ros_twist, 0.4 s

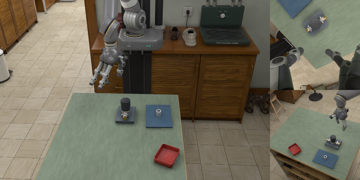R 556 -85 223, 0 0 -100, 80 -60 0, 68, tips 0 -48 176, 30 123 158, 0 44 178, -30 123 158. Camera 1872 132 996, -84 -7 -54, -6 100 -2

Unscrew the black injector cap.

twist: {linear: {x: 0.069, y: 0.082, z: -0.051}, angular: {x: 0.00, y: 0.00, z: -1.68}}
gripper: {position: 0.068}
thumb: {thumb_x: 0.000, thumb_y: 0.000, thumb_z: 0.000}
index: {index_x: 0.000, index_y: 0.000, index_z: 0.000}
middle: {middle_x: 0.000, middle_y: 0.000, middle_z: 0.000}
ring: {ring_x: 0.000, ring_y: 0.000, ring_z: 0.000}
